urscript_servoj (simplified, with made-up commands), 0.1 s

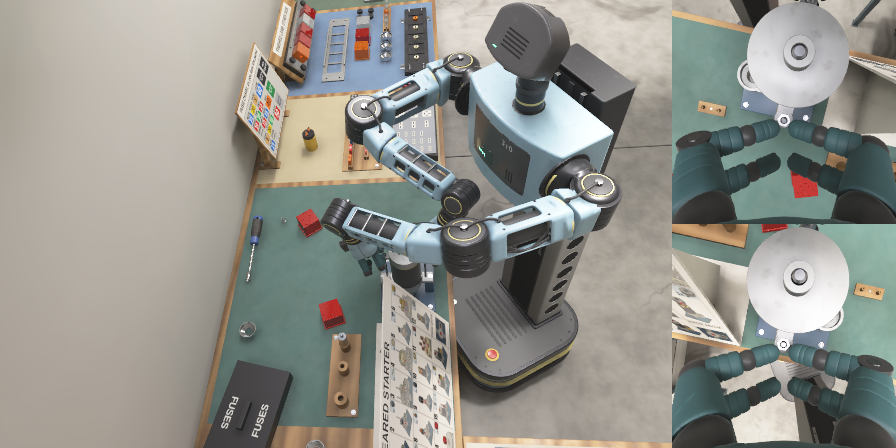R joints 93 4 -101 117 -106 90 41, 325 41 956, 29 -8 -95, -29 -96 -1, 7, tips 19 -11 109, 19 12 109, -19 11 109, -19 -11 109. L joints 94 0 -107 63 -66 90 132, 450 -20 956, -30 8 -95, 30 95 -1, 6, tips 19 11 109, 19 -12 109, -19 -11 109, -19 11 109. Torso joints 727. Base. Camera 696 677 2124, -14 -59 -80, -89 42 -16
right: servoj([1.6302, 0.0650, -1.7624, 2.0347, -1.8459, 1.5762, 0.7164])
right: rq_move(239)
right: set_thumb([0.019, -0.011, 0.109])
right: set_index([0.019, 0.012, 0.109])
right: set_middle([-0.019, 0.011, 0.109])
right: set_ring([-0.019, -0.011, 0.109])
left: servoj([1.6489, -0.0028, -1.8629, 1.0965, -1.1436, 1.5721, 2.3007])
left: rq_move(240)
left: set_thumb([0.019, 0.011, 0.109])
left: set_index([0.019, -0.012, 0.109])
left: set_middle([-0.019, -0.011, 0.109])
left: set_ring([-0.019, 0.011, 0.109])
set_torso([0.727])
set_base([0.000, 0.000, 0.0000])

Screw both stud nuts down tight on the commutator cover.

right: servoj([1.6562, 0.1388, -1.7832, 2.1250, -1.8940, 1.4951, 0.4761])
right: rq_move(255)
right: set_thumb([0.019, -0.006, 0.109])
right: set_index([0.019, 0.007, 0.109])
right: set_middle([-0.019, 0.007, 0.109])
right: set_ring([-0.019, -0.007, 0.108])
left: servoj([1.6544, 0.0692, -1.8654, 1.1573, -1.1042, 1.5089, 2.5573])
left: rq_move(255)
left: set_thumb([0.019, 0.006, 0.109])
left: set_index([0.019, -0.007, 0.109])
left: set_middle([-0.019, -0.007, 0.110])
left: set_ring([-0.019, 0.006, 0.110])
set_base([0.000, 0.000, 0.0003])
